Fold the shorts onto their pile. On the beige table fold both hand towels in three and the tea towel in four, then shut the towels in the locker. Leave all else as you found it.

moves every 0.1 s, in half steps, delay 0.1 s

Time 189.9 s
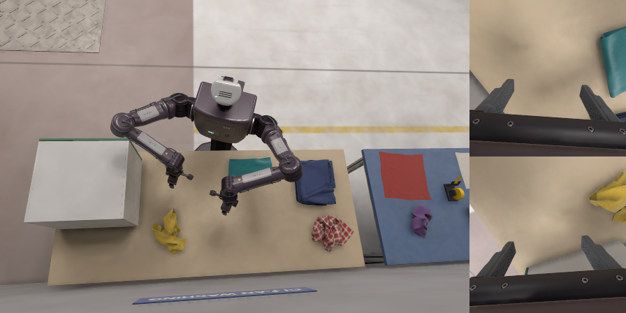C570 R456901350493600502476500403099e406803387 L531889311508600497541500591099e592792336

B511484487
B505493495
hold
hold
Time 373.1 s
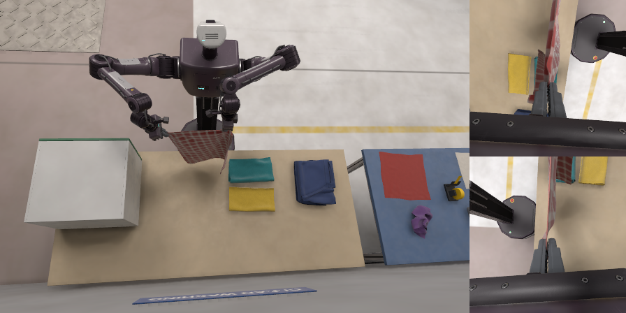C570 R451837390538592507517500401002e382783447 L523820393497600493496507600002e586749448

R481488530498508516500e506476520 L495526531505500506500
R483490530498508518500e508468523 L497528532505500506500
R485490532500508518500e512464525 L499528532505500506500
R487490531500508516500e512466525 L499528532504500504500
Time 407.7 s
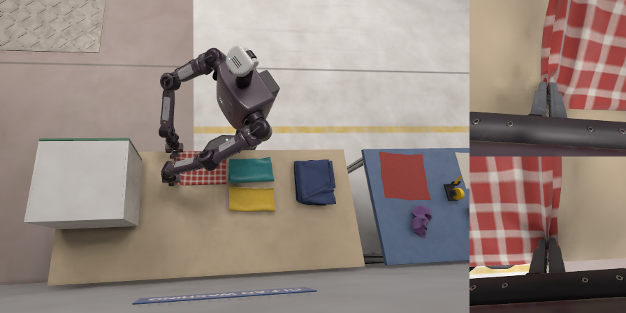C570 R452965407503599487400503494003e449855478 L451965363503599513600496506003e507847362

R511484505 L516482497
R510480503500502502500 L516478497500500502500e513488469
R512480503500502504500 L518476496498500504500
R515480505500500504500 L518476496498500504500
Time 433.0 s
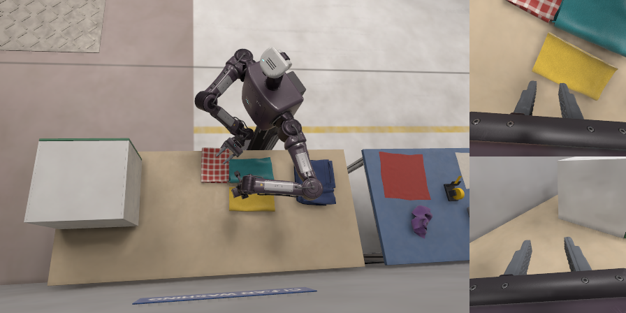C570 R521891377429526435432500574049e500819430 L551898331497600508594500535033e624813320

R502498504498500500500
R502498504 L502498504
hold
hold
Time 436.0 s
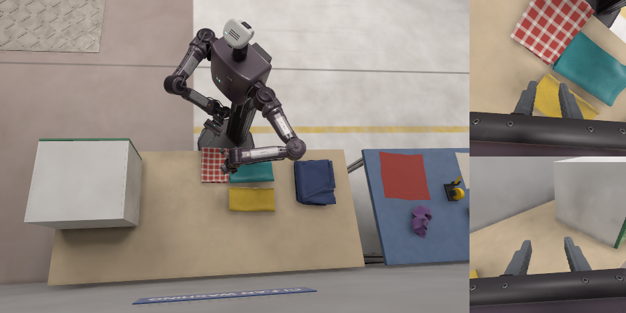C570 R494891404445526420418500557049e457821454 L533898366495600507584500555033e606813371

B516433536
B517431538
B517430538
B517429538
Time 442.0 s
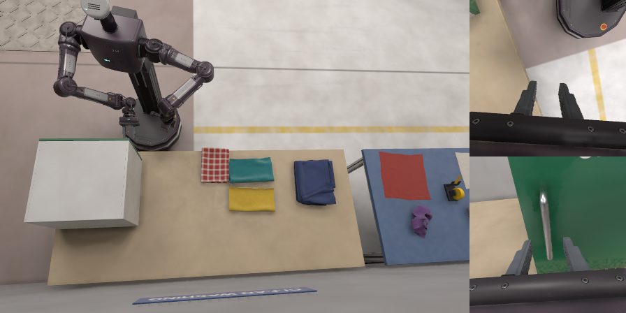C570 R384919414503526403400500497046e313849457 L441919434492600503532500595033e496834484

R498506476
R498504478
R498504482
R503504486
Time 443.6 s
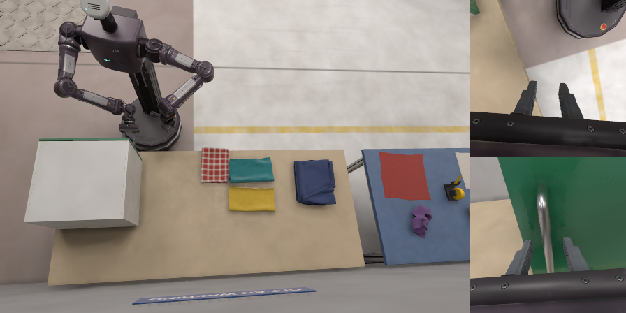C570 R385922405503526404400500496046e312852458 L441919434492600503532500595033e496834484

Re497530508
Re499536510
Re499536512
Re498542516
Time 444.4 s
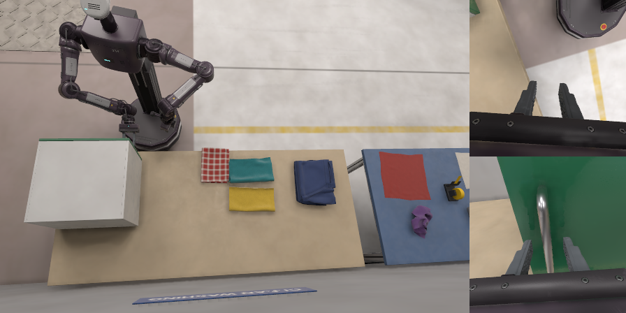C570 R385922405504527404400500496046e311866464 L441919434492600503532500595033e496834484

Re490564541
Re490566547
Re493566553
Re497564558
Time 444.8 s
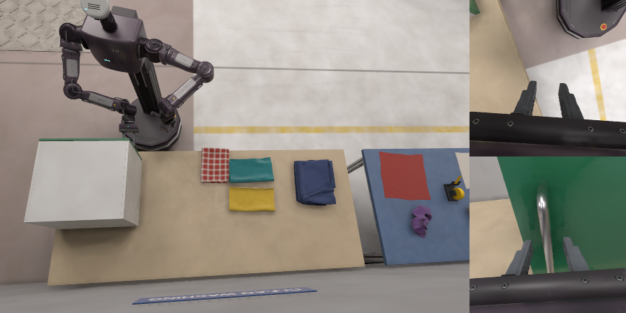C570 R385922405504527404400500496046e309880472 L441919434492600503532500595033e496834484

Re502560564
Re506558568
R500498504e513554569
Re519548571
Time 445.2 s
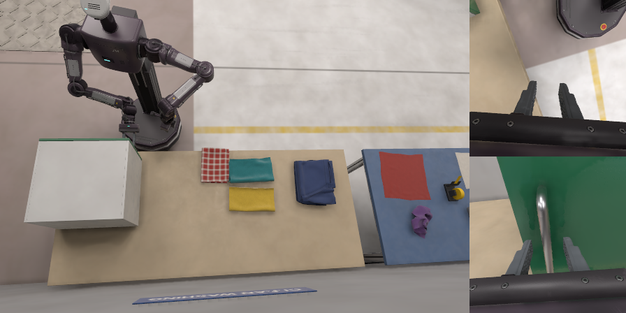C570 R384922405503526404400500496046e308893486 L441919435492600503532500595033e496834484

Re525542572
Re531536573
Re528526558
R498498502
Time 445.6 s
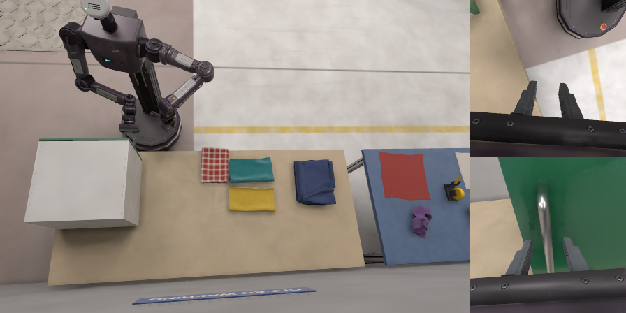C570 R385922405503526404400500496046e313903502 L441919434492600503532500595033e496834484

hold
hold
hold
R498498504500500500460
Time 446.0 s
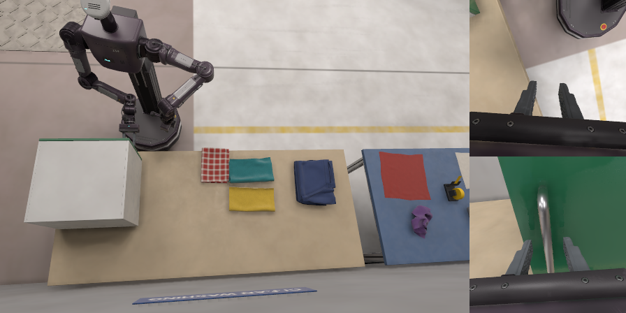C570 R385922405503526404400500496046e315904505 L441919434492600503532500595033e496834484

R498498504500500500460
R498498502500500500460
hold
R498498502500500498463
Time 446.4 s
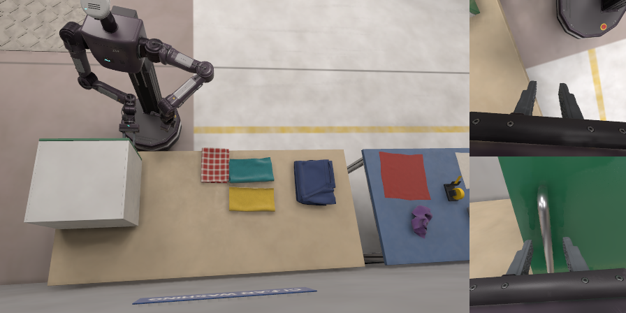C570 R385922405503526404400500496037e315904505 L441919435492600503532500595033e496834484

hold
hold
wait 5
R499498508
R497498512500498500500
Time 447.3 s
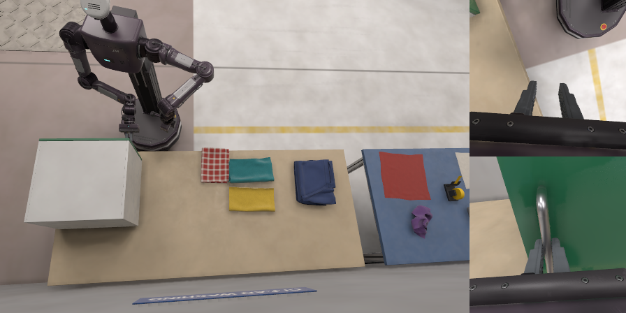C570 R384922405504526404400500496012e315904505 L441919434492600503532500595033e496834484

R497498514
R497498514500498500500
R498498516
R498498516500498500500
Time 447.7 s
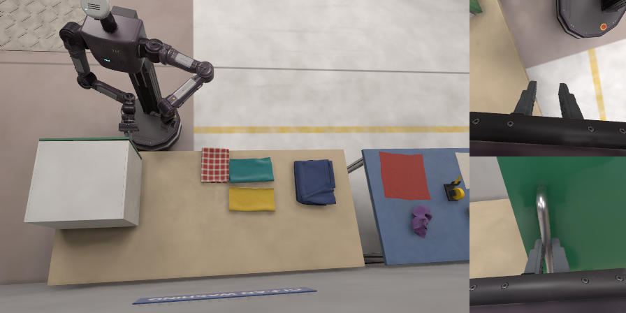C570 R384922406505526404400500495012e313905506 L441919434492600503532500595033e496834484

hold
R499498506
hold
hold
R494498527500496500500
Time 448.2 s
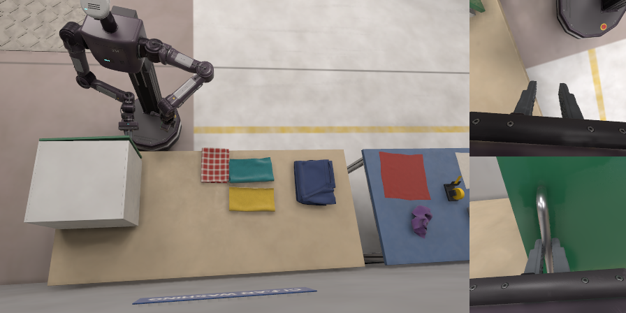C570 R384922408506526404400500494012e312905507 L441919434492600503532500595033e496834484

R491498551500492500500
R488498559500490500500 L496498504
R487498557498490500500
R487498555498490500500
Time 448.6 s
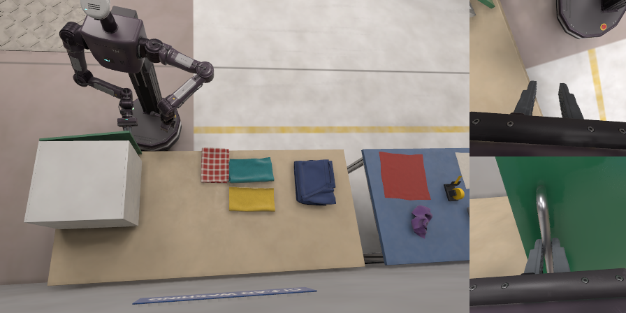C570 R382922416511527404401500488012e305906511 L441919434492600503532500595033e496834484

R485498554500490500500
R485498554500490500500e454492518
R483498554500490500500e453490516
R481498554500490498500e454488520
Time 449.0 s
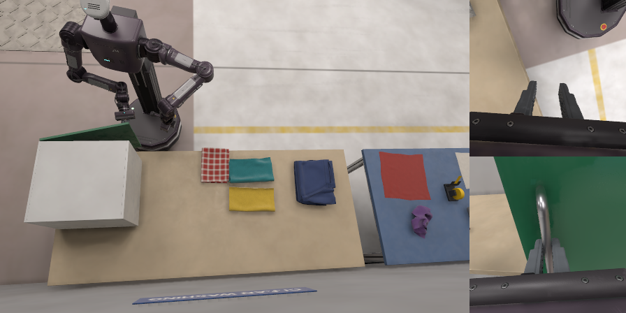C570 R379922428519526405402500480012e295905517 L441919434492600503532500595033e496834484

R479498554500490498500e454486522
R479498554500490500500e454482522
R477498552500490500500
R477498550500490500500
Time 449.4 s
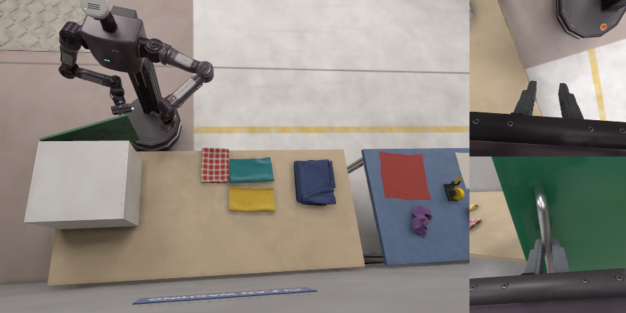C570 R374922439526526407404500473012e284901522 L441919434492600503532500595033e496834484

R475498551500490500500
R473498551500490498500
R473498551500490498500
R470498549500490500500
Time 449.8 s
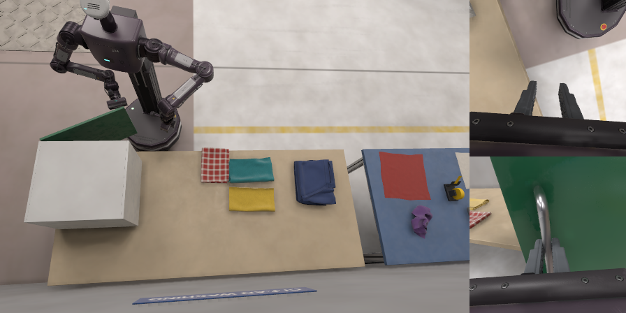C570 R368922449534526410406500465012e273895527 L441919434492600503532500595033e496834484

R470498549500490500500
R468498547500490500500
R470498545500490500500
R483498530
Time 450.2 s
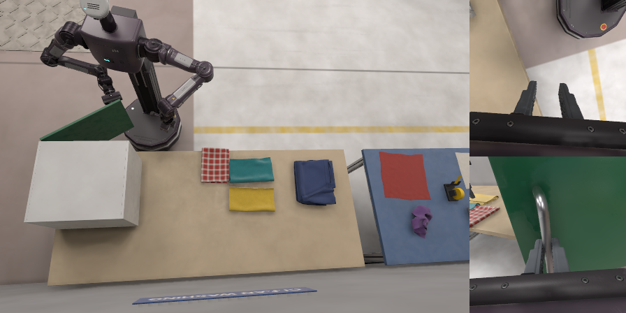C570 R361922458541526413409500458012e262886532 L441919434492600503532500595033e496834484

hold
hold
hold
R482498522500494498500e476470498
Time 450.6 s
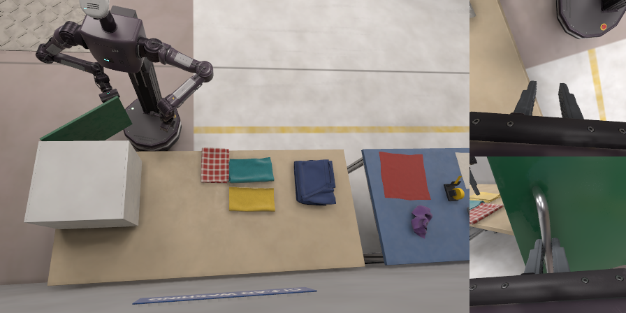C570 R359922461543526413410500456012e259883533 L441919434492600503532500595033e496834484

R462498540500488498500
R452498545500486500500
R449498539500488500500
R449498535500490500500
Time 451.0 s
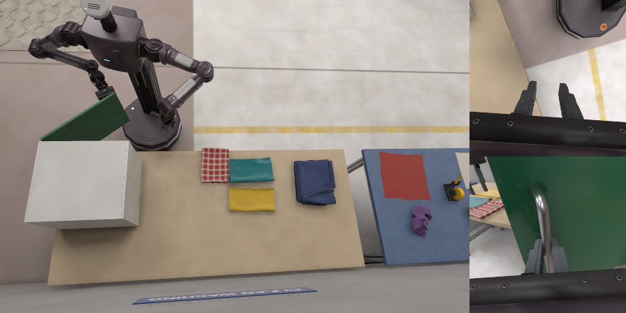C570 R352922468550526417414500449012e251872535 L441919435492600503532500595033e496834484

R449498533500492500500
R447498531500492500500
R445498529500490500500
R444498527500490500500
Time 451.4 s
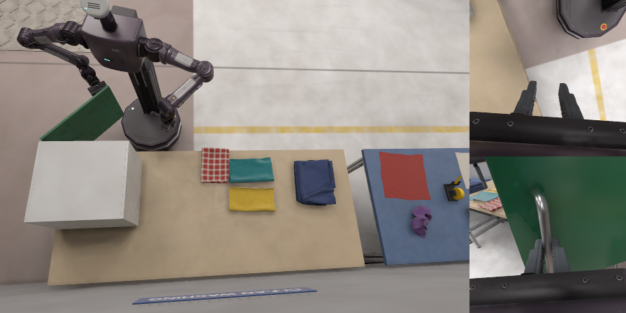C570 R342922476557526422419500441012e244857539 L441919435492600503532500595033e496834484

R442498526500492500500
R442498524500492500500
R442498522500490500500
R440498520500490500500
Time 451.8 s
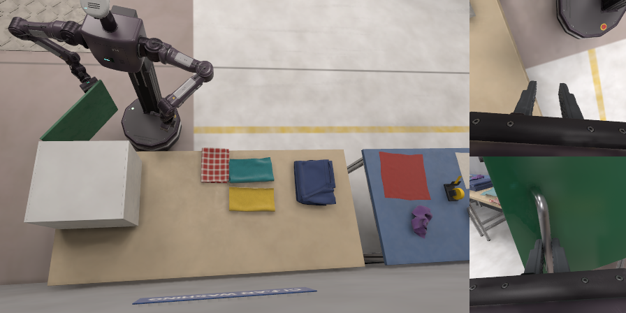C570 R330922484564526428425500434012e242842542 L441919435492600503532500595033e496834484

R443498515500492500500
R462498506
hold
hold
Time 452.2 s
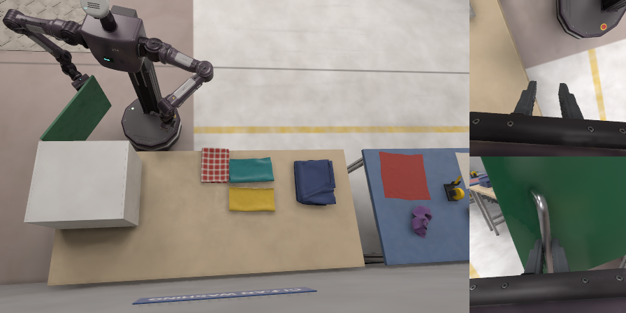C570 R320922488570526433431500428012e241833544 L441919435492600503532500595033e496834484

hold
R478498502500498500500
R459498512500494500500
R449498517500494500500
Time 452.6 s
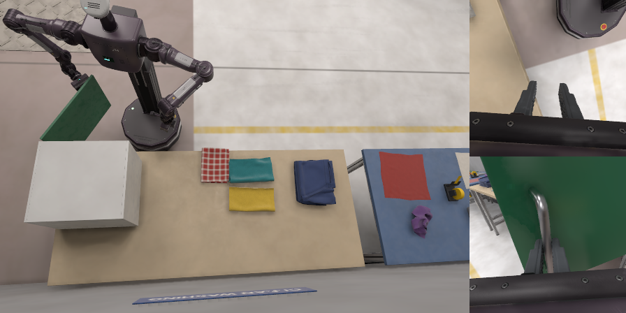C570 R319922489570526434431500427012e241832544 L441919435492600503532500595033e496834484

R451498517500494500500
R453498516500494500500
R453498516500494500500
R453498516500494500500
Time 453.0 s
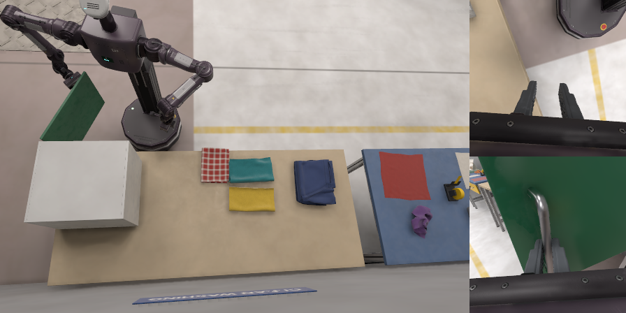C570 R308922492574526438436500423012e242826545 L441919434492600503532500595033e496834484

R453498516500492500500
R453498516500490500500
R451498515500492500500
R451498513500492500500
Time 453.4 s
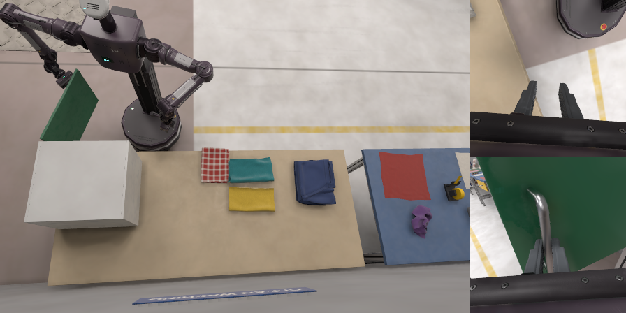C570 R297922494578526443441500419012e242823545 L441919434492600503532500595033e496834484

R451498513500490500500
R451498511500490500500
R451498511500492500500
R451498509500492500500
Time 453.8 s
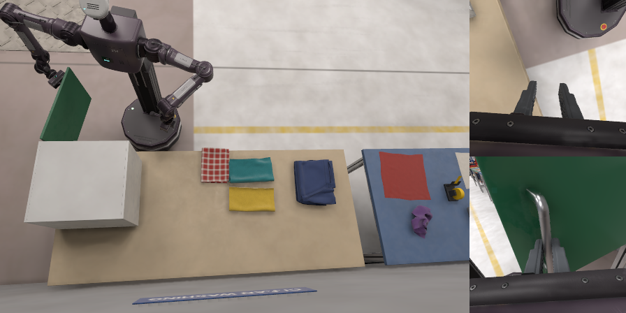C570 R286922496582526449447500415012e242823546 L441919434492600503532500595033e496834484

R455498508502492500500
R473498509502494500500
R491498509
hold
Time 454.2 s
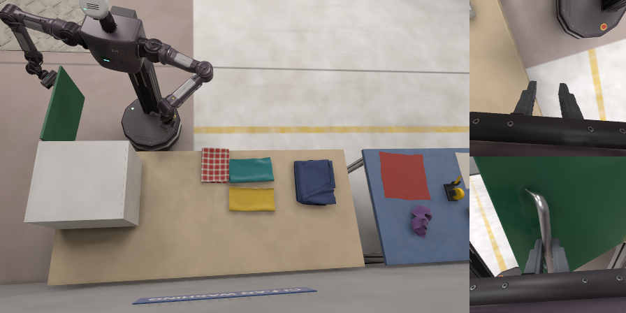C570 R277922495585526454452500412012e242825546 L441919434492600503532500595033e496834484

hold
R489498507500496500505
R474500504500494500500
R468500503500492500500
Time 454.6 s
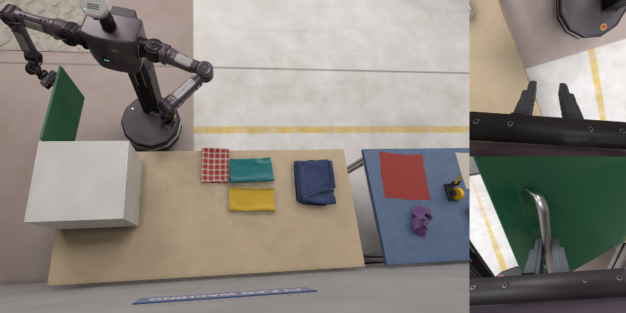C570 R276922495585526455453500412012e242826546 L441919434492600503532500595033e496834484

R470500501500492500500
R470500499502492500500
R470500499502492500500
R470500497500492500500
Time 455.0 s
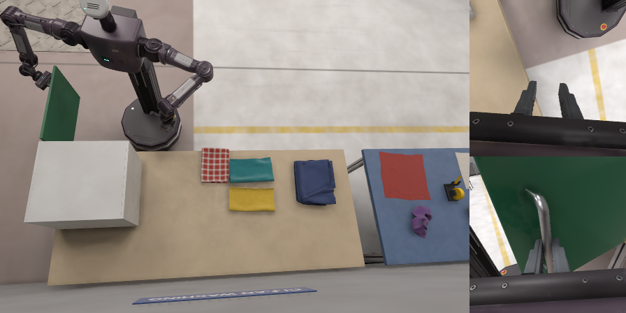C570 R269922495588526460459500409012e242829545 L441919435492600503532500595033e496834484

R472500497500492500500
R471500495500492500500
R471500495500492502500
R471500495500494502500
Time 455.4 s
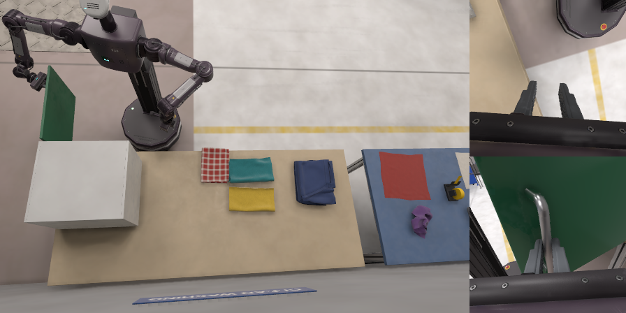C570 R263922494591525466465500406012e241833544 L441919435492600503532500595033e496834484

R471500495500494500500
R471500493500494500500
R471500493500494500500
R471500493502494500500
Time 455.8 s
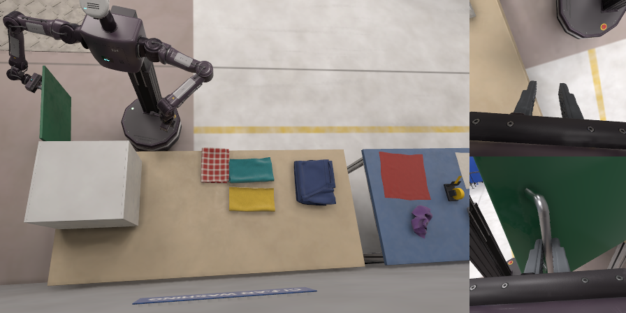C570 R256922492592526472471500404012e241835544 L441919435492600503532500595033e496834484

R471500491502494500500
R473500490500494500500
R473500490500494502500
R475500490500494502500
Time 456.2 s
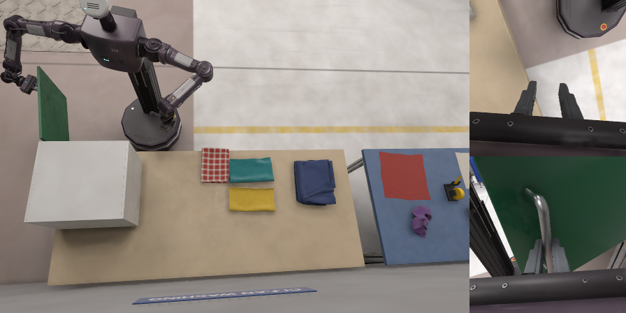C570 R250922491594525477476500403012e241838540 L441919435492600503532500595033e496834484

R475500490500494502500
R475500490500494500500
R473500489502492500500
R475500488502492500500
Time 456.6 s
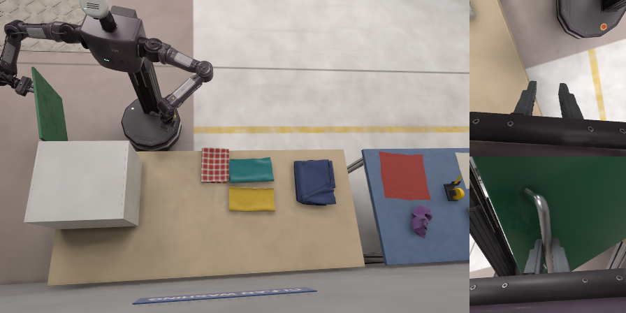C570 R244922488595526482482500402012e241842535 L441919435492600503532500595033e496834484

R477500488500494500500
R487500493
R498500498
hold
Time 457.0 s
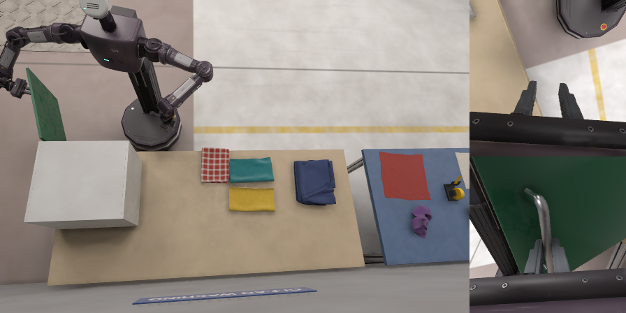C570 R238921486596525487487500401012e242847530 L441919435492600503532500595033e496834484

hold
R502500502502500502540
R502500500502500502540
R502500500500500502540
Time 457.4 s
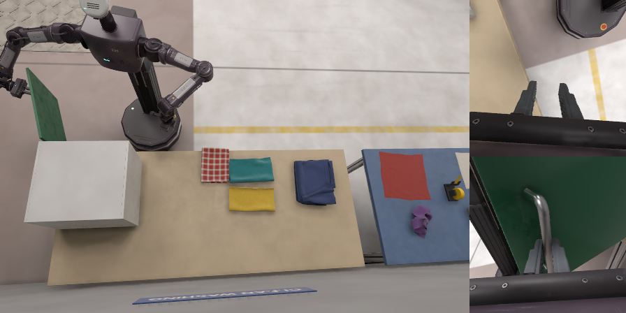C570 R238922486596525487486500401012e242847530 L441919435492600503532500595033e496834484

R502500500500500500540
R502498502500500500528
hold
hold
